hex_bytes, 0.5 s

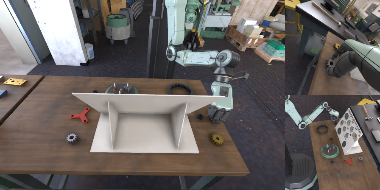R 360 489 395, 0 100 0, -24 0 -97, 21, tips 19 28 149, 20 83 151, 8 52 89, -14 49 80. Base. Camera 511, 2 68 74, 100 -4 0

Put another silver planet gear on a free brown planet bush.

800800800800800800F8680E8B27D781575C7CD8027FF7C48008027C7800800800
